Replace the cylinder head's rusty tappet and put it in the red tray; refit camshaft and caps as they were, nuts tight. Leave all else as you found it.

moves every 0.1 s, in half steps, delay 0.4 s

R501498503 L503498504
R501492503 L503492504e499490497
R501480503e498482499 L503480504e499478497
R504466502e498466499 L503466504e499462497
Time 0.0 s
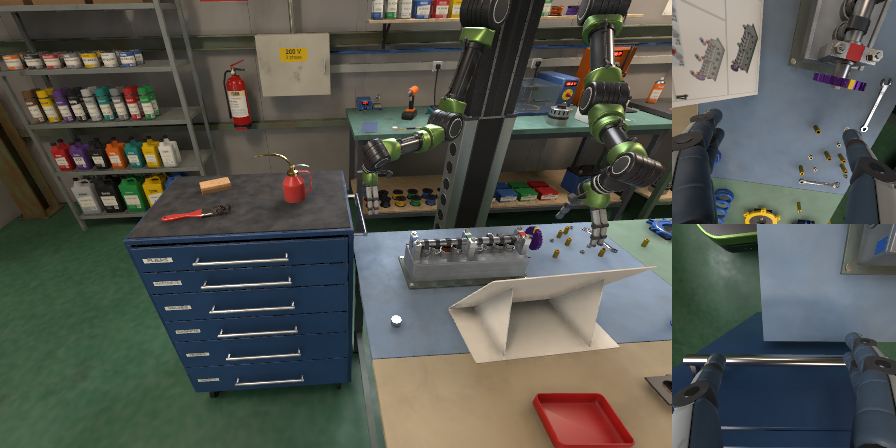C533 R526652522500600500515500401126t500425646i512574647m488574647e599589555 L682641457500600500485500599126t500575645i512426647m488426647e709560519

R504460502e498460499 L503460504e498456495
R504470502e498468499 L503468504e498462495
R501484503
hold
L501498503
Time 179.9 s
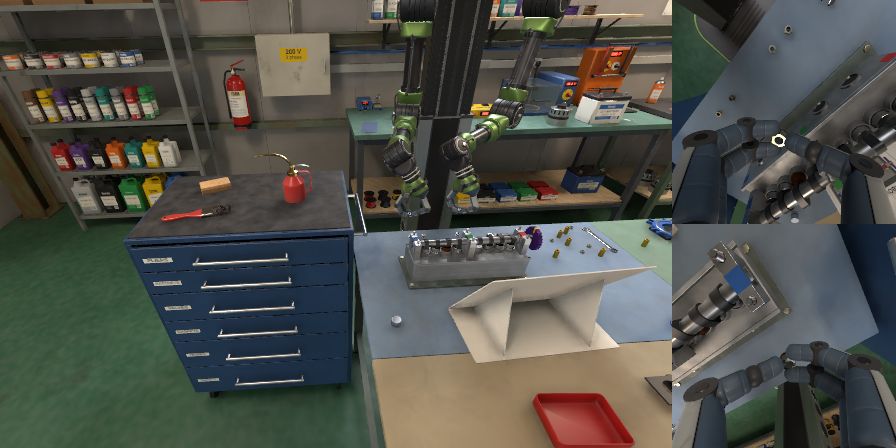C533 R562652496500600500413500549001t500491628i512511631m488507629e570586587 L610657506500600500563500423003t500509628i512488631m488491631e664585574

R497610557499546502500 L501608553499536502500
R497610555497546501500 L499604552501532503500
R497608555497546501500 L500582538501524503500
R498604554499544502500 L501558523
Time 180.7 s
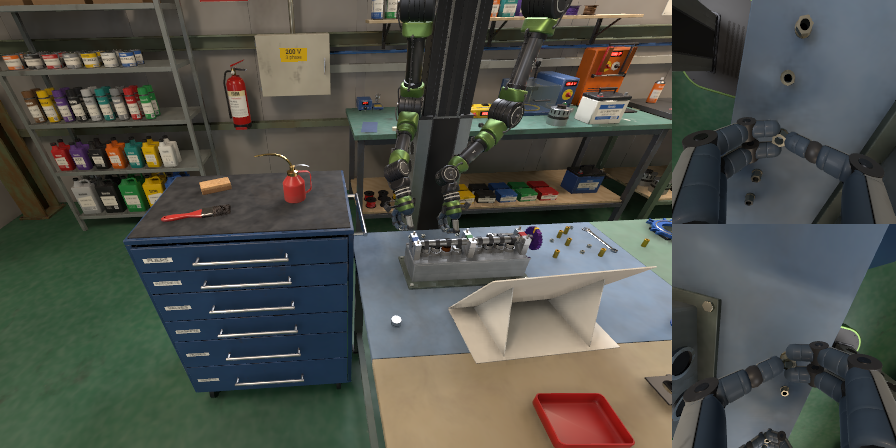C533 R561684518501600500463500593001t500491628i512510631m488507629e576582605 L610693525500600500525500403003t500509628i512488631m488491630e664585577

Rt500501500i500498499m500499500 L502500501t500499500i500501499m500501500
Rt500499500i500501500m500501500 Lt500500499i500499500m500499500
Rt500498500i500502500m500502500 Lt500502500i500498500m500498500
Rt500497500i500503500m500504500 Lt500504500i500497500m500496500
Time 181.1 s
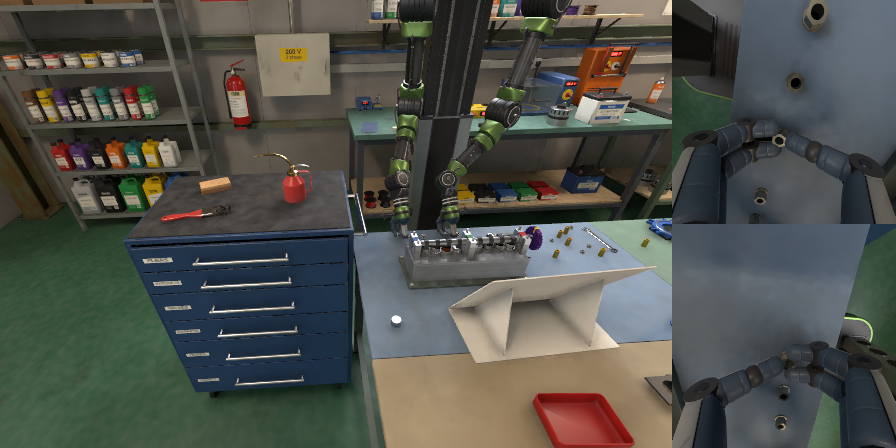C533 R560696524501600500477500597000t500491628i512510631m488507629e575583602 L610698526500600500522500403003t500509629i512488631m488491630e661584575

Rt500496499i500504499m500505500 Lt500505500i500496500m500495500
Rt500491500i500508499m500511501 Lt500508500i500493500m500492500
Rt500493501 Li500497500
Ri500503500m500506501 Lm500496500
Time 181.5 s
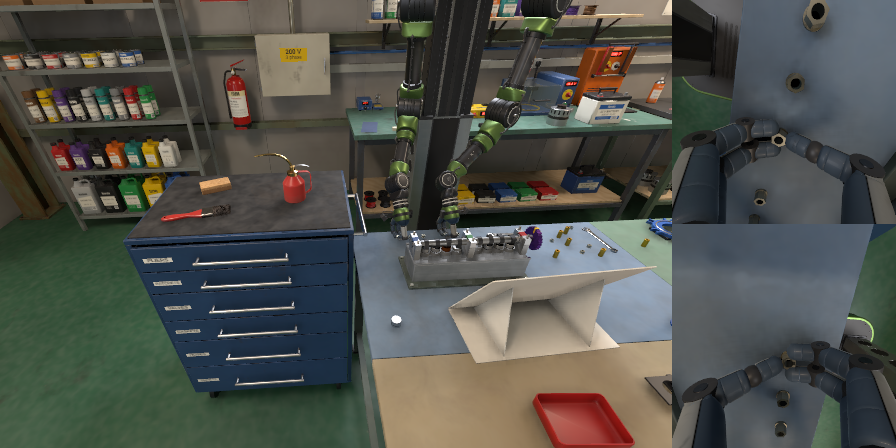C533 R560698524500600500478500598003t500490629i512512632m488508630e575583601 L610698526500600500523500403005t500510629i512486631m488490631e661584575

Lt500502501
hold
hold
hold
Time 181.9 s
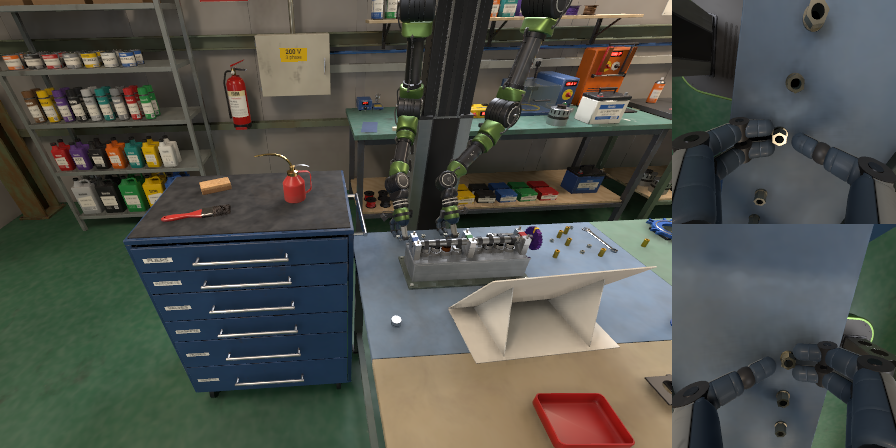C533 R560698524500600500478500597018t500482629i512519631m488517630e575583601 L610698526500600500523500403018t500517629i512481631m488483631e661584575

Lt500501501
L500502500
Lt500502501
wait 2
R500490500 L500492500
R500480500 L500482500t500503501
R502464501 L500464500
R503450499t500495500i500504500m500504500 L504448497t500504500i500496500m500496500
R502430488500502500500t500487500i500512500m500512500 L514428487500502500500t500511500i500488500m500488500
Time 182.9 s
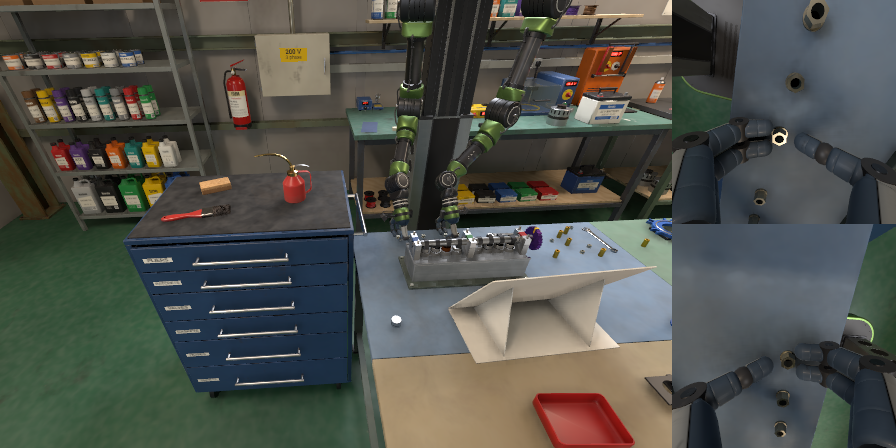C533 R560698524500600500478500597020t500481629i512519631m488519631e575583601 L610698526500600500523500403020t500519629i512481631m488482631e661584575

R503414474500504500500t500479510i500520510m500520510 L526412473500504500500t500519509i500480509m500480509
R504404459500506500500t500478515i500524515m500524515 L534402462500506500500t500521514i500476515m500476515
R503398452500506500500t500478514m500518513 L540398456500508500500t500522514m500481513
R503396447500506500500i500512507m500512507 L542398452500508500500i500488507m500488507
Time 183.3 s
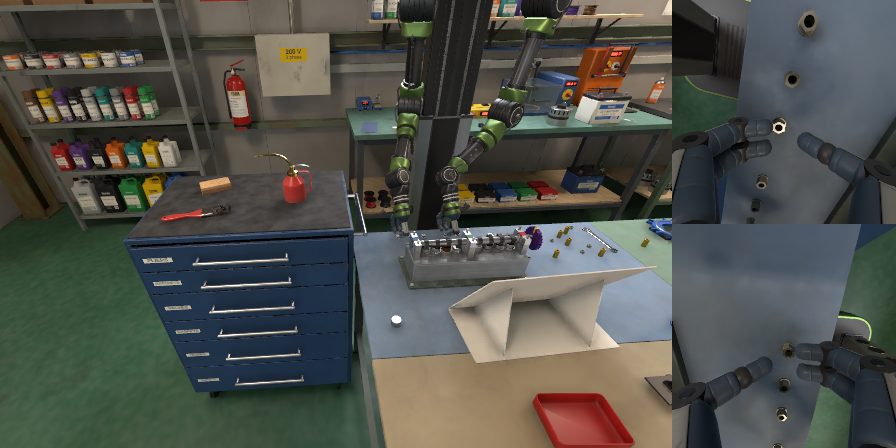C533 R560691523500600500478500598024t500479629i512520631m488520631e576582605 L610691525500600500523500403026t500523630i512480631m488480631e665585578

R502394446500506500500i500507503m500507503 L543396450500508500500i500493503m500493503
R504396446500508500500 L544398448498506499500
R504398441500508500500i500502500 L546400448498506499500
R504412429500508500500 L553412440498506499500i500499500m500499500
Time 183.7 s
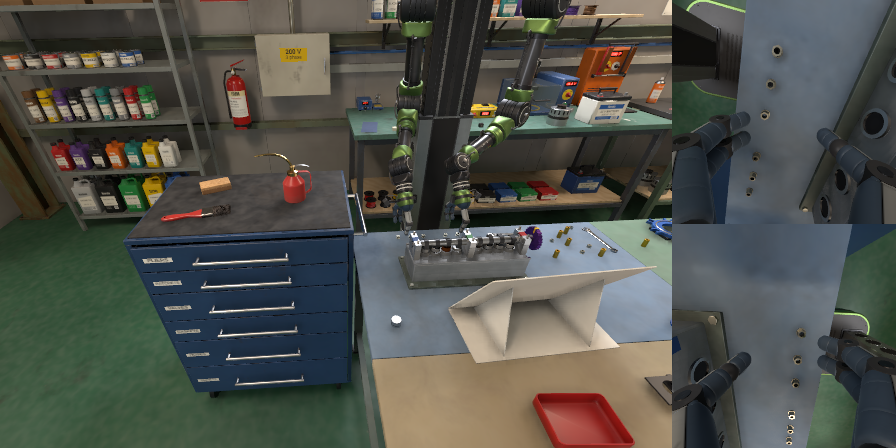C533 R561675516500600500481500598076t500452644i512545645m488545645e575581609 L615675519500600500519500402076t500548644i512455645m488455645e675586583

R505428414500508500500 L563428434500508500500
R506454401500508500500 L573452423500508500500
R505474389500510500500 L580474418500508500500
R505492385500510500500 L585490414498506499500
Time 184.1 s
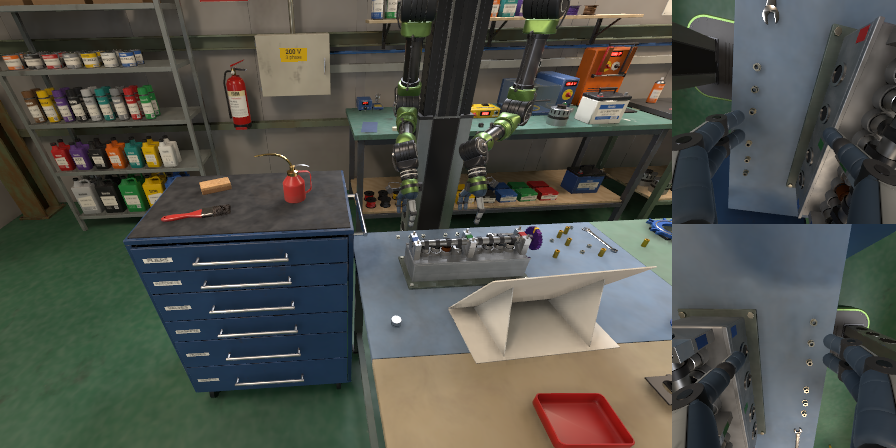C533 R561657506500600500485500599086t500448645i512551647m488551647e573582608 L623657510500600500515500401086t500552646i512449647m488449647e680586587

R507498386500508500500 L588500416498506499500
R505500405499506502500 L588502416498506499500
R504500429499504502500 L584502420498506499500
R502500462 L572502434498506499500
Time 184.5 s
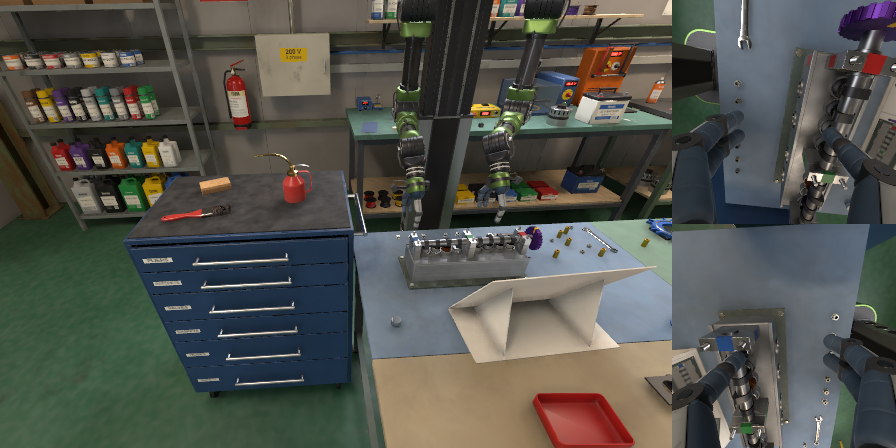C533 R562649489500600500491500600086t500448645i512551647m488551647e570585595 L635649496499600501510501401087t500552646i512449647m488449647e679586587

L553500451
L532500474
L515498490
hold
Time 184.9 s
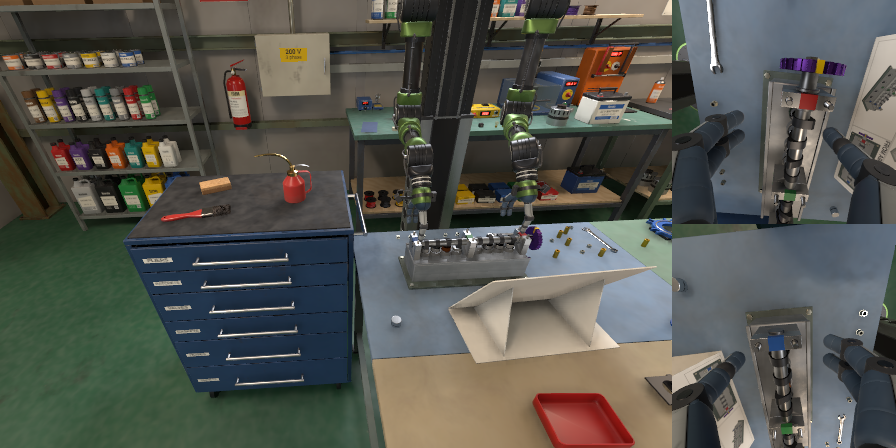C533 R562650473500600500494500600086t500448645i512551647m488551647e568586578 L650650481499600500507501400087t500552646i512449647m488449647e677586582

hold
L499500502
hold
hold
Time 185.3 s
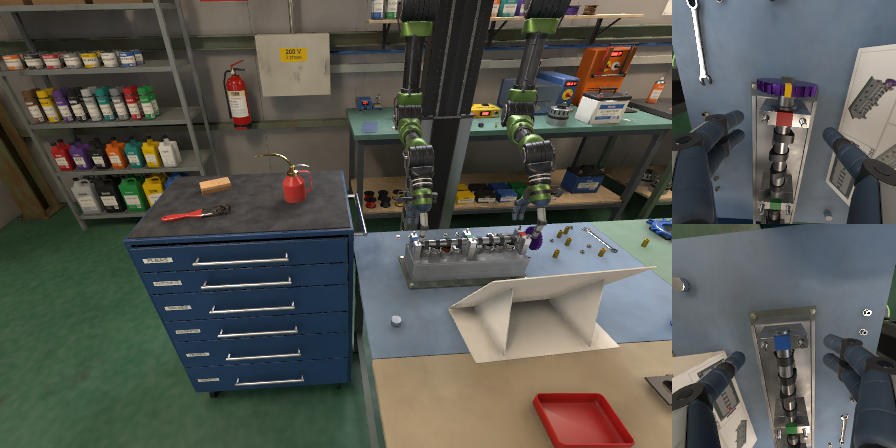C533 R562650472500600500494500600086t500448645i512551647m488551647e568586575 L656650476500600500505500400087t500552646i512449647m488449647e676586577

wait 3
L500498504
hold
hold
L499498502
hold
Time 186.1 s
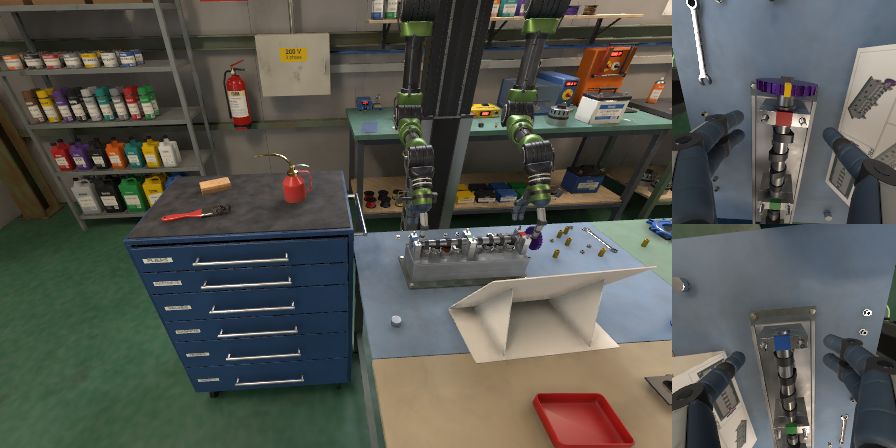C533 R562650472500600500494500600086t500448645i512551647m488551647e568586576 L655650476500600500505500400087t500552646i512449647m488449647e676586577

hold
R501524503t500502500i500498500m500499500 L501524503m500501500
R501548503t500506500i500496500m500497500 L501548503t500496500i500503500m500504500
R503560504t500502500i500499500m500499500 L501560503t500500499i500501500m500501500
R502550501t500505500i500496500m500496500 L500548500t500496500i500503500m500503500
R502530501t500499500i500501500m500499500 L502528501t500499500i500501500m500501500
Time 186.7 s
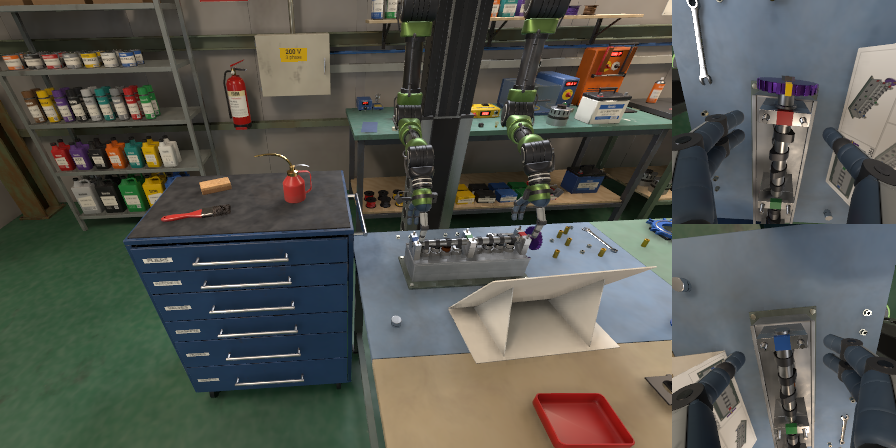C533 R562650472500600500494500600086t500448645i512551647m488551647e568586576 L655650476500600500505500400087t500552646i512449647m488449647e676586578

R499512502498502499500i500501500 L501512503t500497500i500502500m500503500
Ri500501500 Lt500500499i500501500m500499500
R501498503t500504499i500495500m500496500 Lt500497500i500504500m500504500
R501498503500500500500i500495499m500496499 L501500503t500495498i500505500m500505498
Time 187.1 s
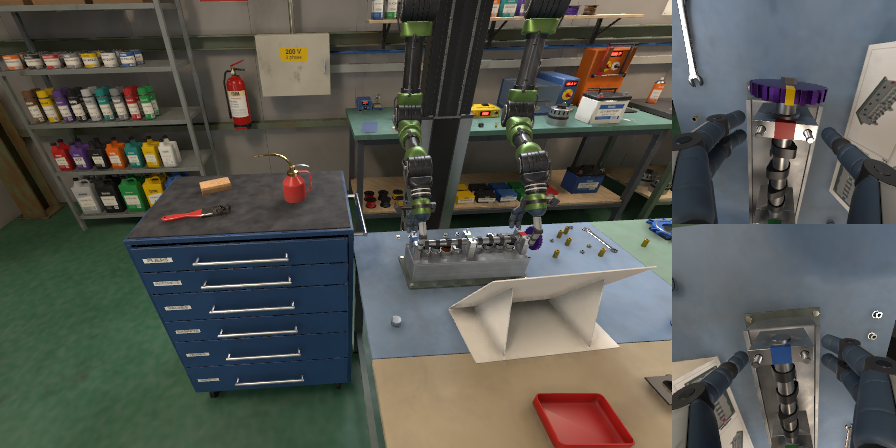C533 R563659472500600500494500600079t500452645i512548646m488548647e568586574 L655659476500600500505500400082t500550646i512451647m488451647e676586576

Rt500505498i500495499m500496499 Lt500494497i500505499
Rt500506494i500495495m500495496 Lt500494495i500505496m500505495
Rt500501500i500495493m500494493 Lt500495493i500505494m500505493
Ri500495493 Lt500500501i500505493m500503495
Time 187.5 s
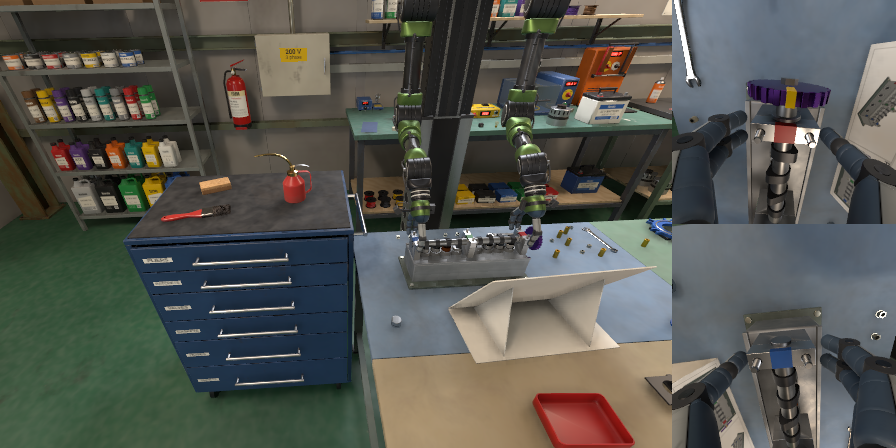C533 R563660472500600500495500600076t500453645i512547646m488547647e568586574 L655660477500600500505500400078t500548645i512453647m488453647e676586576

Rt500502501i500500501m500500499 Lt500497501i500501501m500501501
Rt500508498i500499503m500500503 Lt500493502i500502504m500503504
Rt500512496i500498503m500498503 Lt500490499i500503504m500504503
Rt500510497i500494500m500495501 Li500505501m500505501
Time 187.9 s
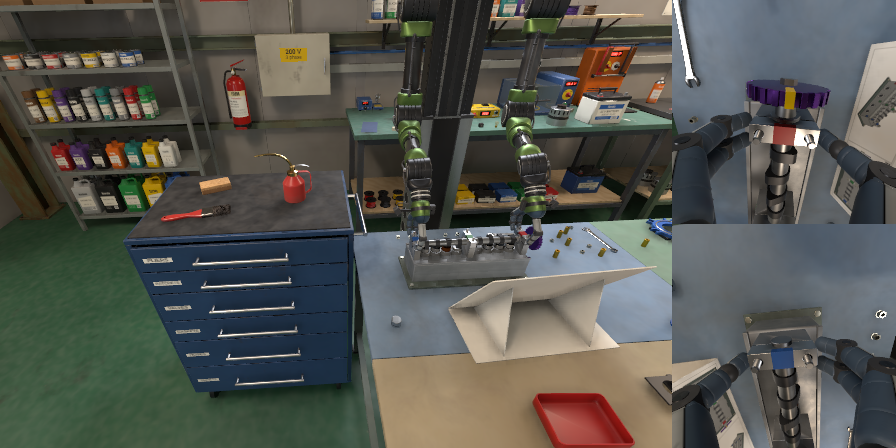C533 R563660472500600500495500600067t500455642i512540641m488540642e568586574 L655660476500600500505500400067t500543640i512459643m488459641e676586576

R501496503 L501498503i500506499m500506499
R502488505m500494500 L500488504
R502476505 L500476504
R500460504m500495500 L501460503
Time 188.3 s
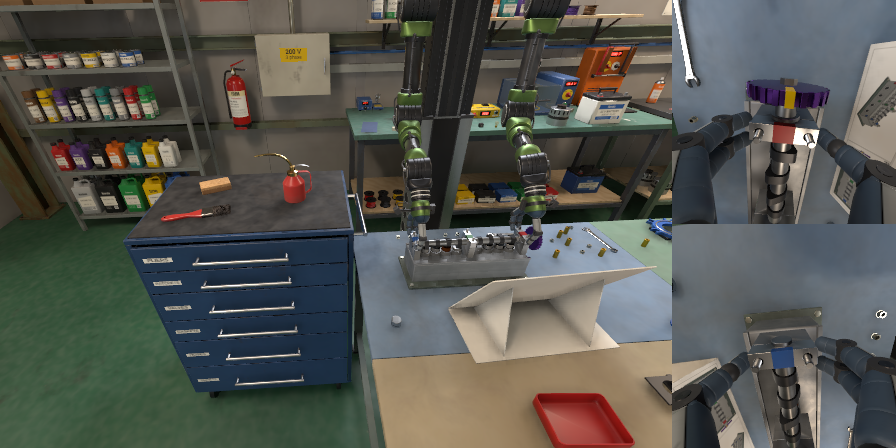C533 R563660472500600500495500600066t500458642i512541643m488541643e568586574 L655660476500600500505500400066t500541642i512458645m488459643e676586576

R501448503 L501448503
R501440503 L501440503
R501442503 L501442503
R501458503 L501458503
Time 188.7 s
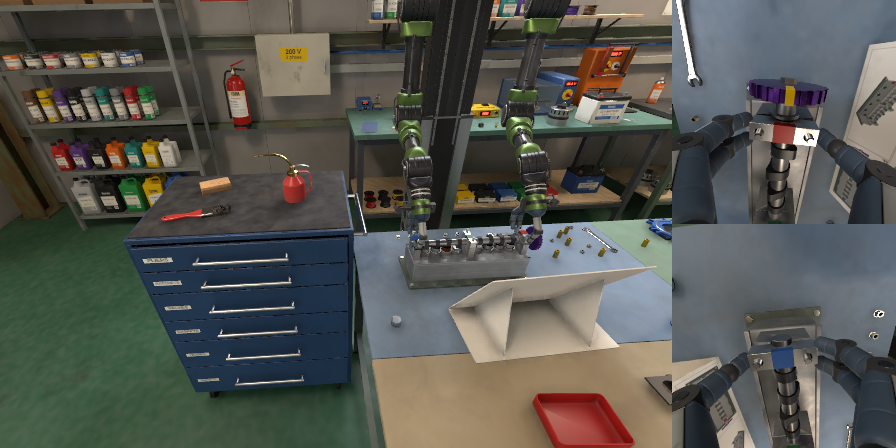C533 R563658472500600500495500600065t500457641i512540643m488540643e568586575 L655658476500600500506500400065t500541642i512459644m488460643e676586576

hold
hold
L500498500
hold
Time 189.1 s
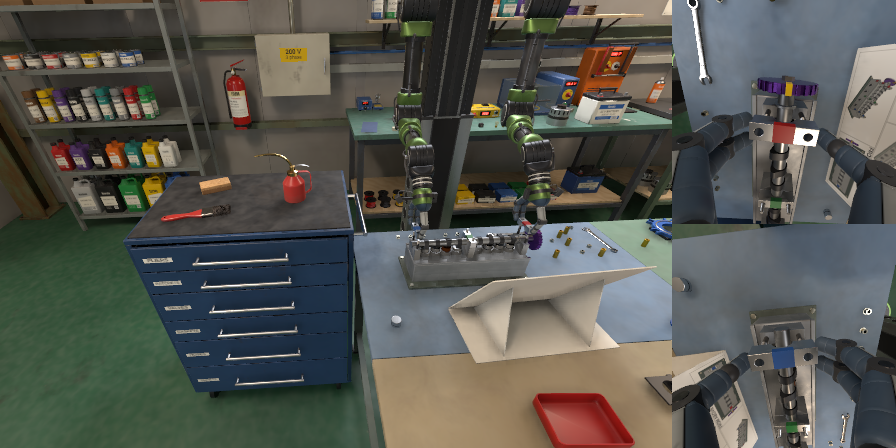C533 R563648472500600500495500600065t500458641i512540643m488540644e568586576 L655649477500600500506500400065t500541642i512459644m488460643e676586578

hold
hold
R496498520 L496498520i500509499m500500501
R490498540 L492498541501500498500
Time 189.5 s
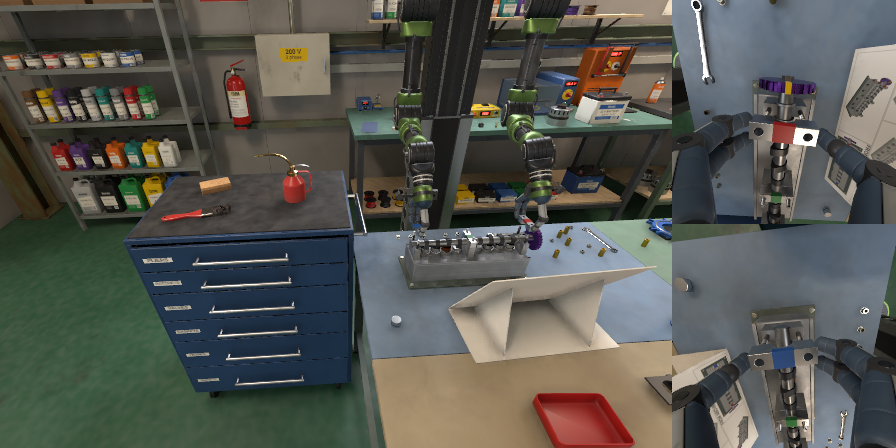C533 R563647472500600500495500600065t500458641i512540643m488540644e568586576 L655647476500600500505500400065t500541642i512458644m488460643e676586578

R481498574503500499500 L485498574
R477498599 L481500599
R472502615503502499500 L476502617501498498500
R473508617 L474508620
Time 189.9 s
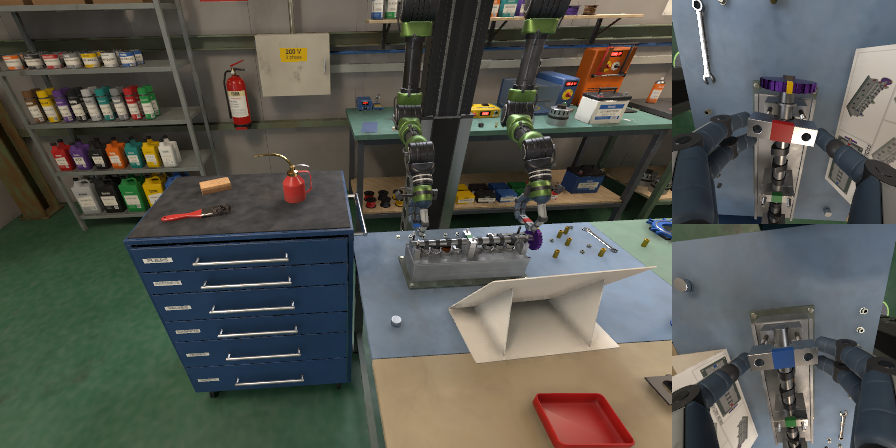C533 R562647473500600500495500600065t500458641i512540643m488540644e568586576 L655647478500600500505500400062t500540641i512457644m488463643e676586578

R474526611502502501500 L476526612503498499500
R477548601 L479548602
R481574585503500499500 L483572586
R484590573503500499500 L488590573
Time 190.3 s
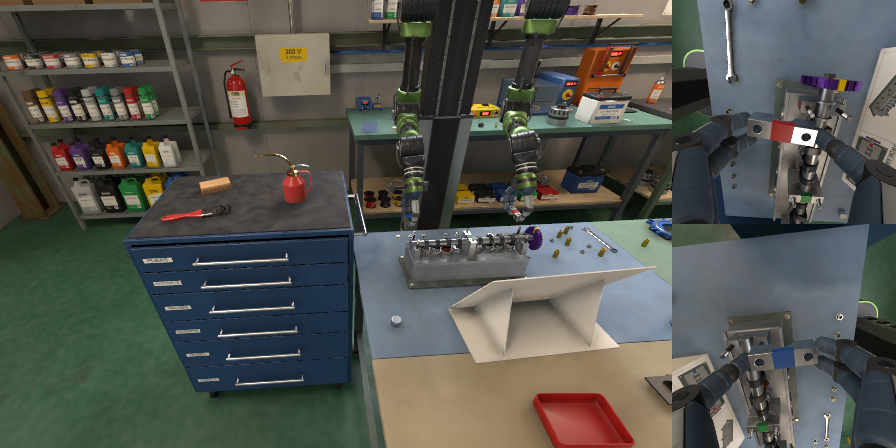C533 R558647490501600501496499600065t500458641i512541643m488540644e569586590 L651647494501600500506500400062t500540641i512457644m488463643e680586590

R487600563 L489600562
R488604560502500501500 L489604558
R489606558 L489606558500498500500
R489604558 L489606558
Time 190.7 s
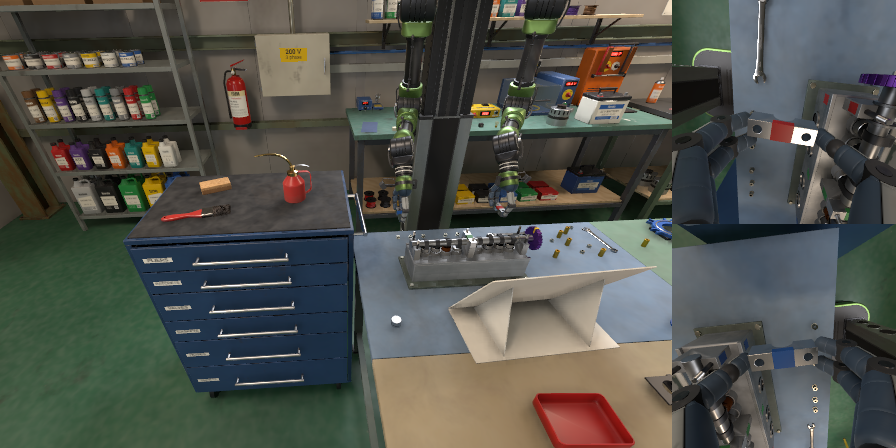C533 R554656506501600502496498600065t500458641i512541643m488540644e574583604 L648656511502600501507501400062t500540641i512457644m488463643e687585601

R489602555 L490604556
R490596552 L491596550502500501500
R493576535 L494576536
R497552519 L499550520
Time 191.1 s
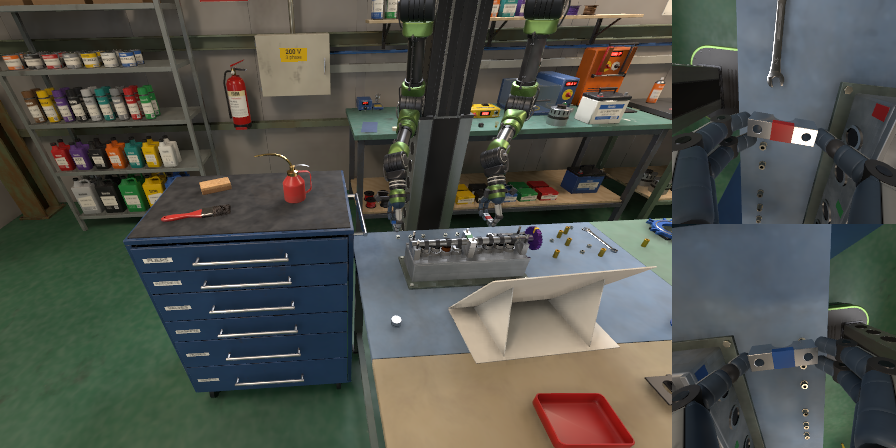C533 R552674517501600503496497600065t500458641i512541643m488540644e577582606 L646674521502600501507501400062t500540641i512457644m488463643e690584602

R497530505 L499530506500500500500
R499518502t500506500i500495499m500496499 L501518503t500496499i500507500
R499510502t500502500i500498500m500499500 L500510500t500499500i500502500
Rt500499501i500501501m500501501 Lt500501501i500499501m500499501
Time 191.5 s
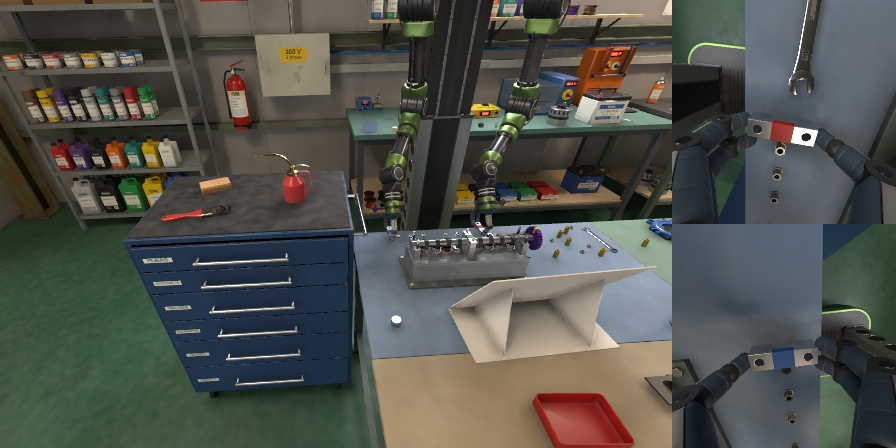C533 R551690524501600503496497600065t500458641i512541643m488540644e579582603 L645690529502600502508502400062t500540641i512457644m488463643e690585599

Rt500498503i500502503m500502503 Lt500502503i500498502m500498503
R502500501t500497504i500503504m500503503 Lt500503504i500497502m500496503
Rt500496503i500504503m500504502 Lt500504503i500496501m500495502
Rt500492502i500507502m500507501 Lt500509502i500494501m500491501
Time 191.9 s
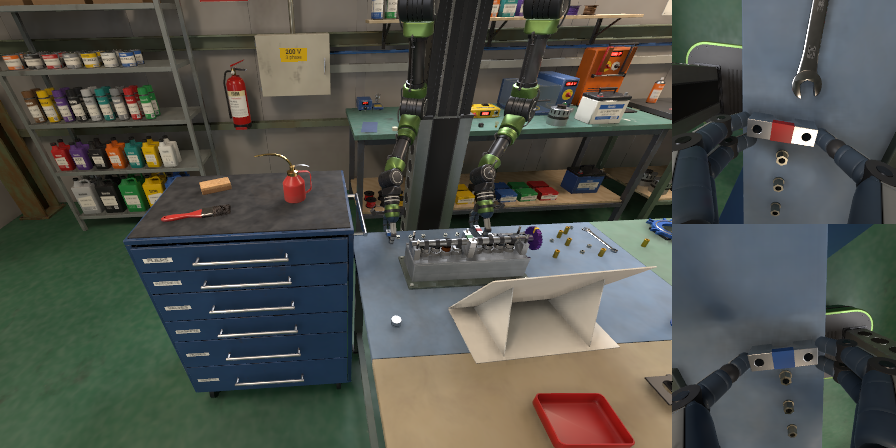C533 R551693525501600503496497600066t500457641i512541642m488541643e579583601 L645693530502600502507502400063t500540641i512457644m488463643e689585597

Ri500506501 Lm500491501
Ri500505500m500505500 Lt500506500m500492500
Lt500503500
hold
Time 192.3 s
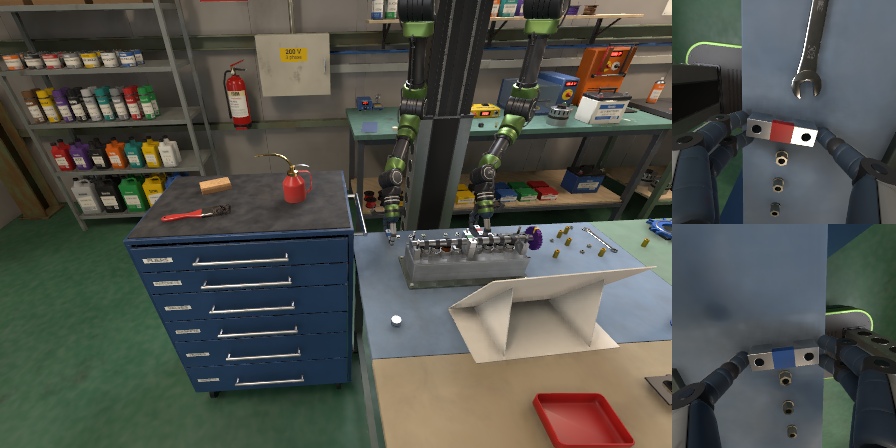C533 R551694525501600503496497600074t500453645i512545646m488545646e579583601 L645694529502600502508502400071t500544645i512453646m488459646e688585597

hold
hold
hold
hold
hold
